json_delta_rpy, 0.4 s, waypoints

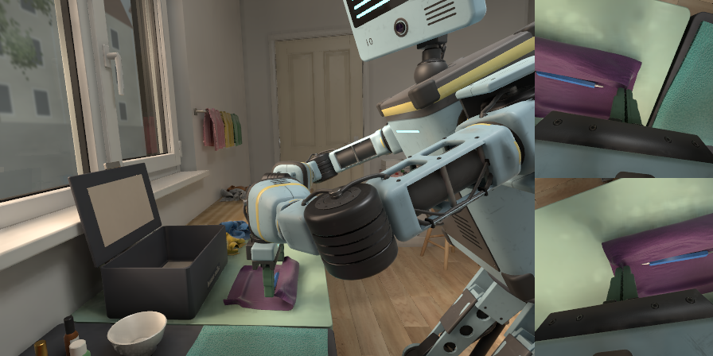R 486 -83 38, 0 0 -100, 2 100 0, 2. L 492 119 38, 0 -1 -100, 4 100 -1, 2. Base. Camera 390 794 389, 14 -98 -14, -99 -13 -5

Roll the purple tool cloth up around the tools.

{"right": {"position": {"x": -9.0, "y": -0.6, "z": 23.4}, "rotation": {"roll": 0.0, "pitch": 0.1, "yaw": 0.0}}, "left": {"position": {"x": -10.2, "y": 0.1, "z": 23.8}, "grip": 0.01}}
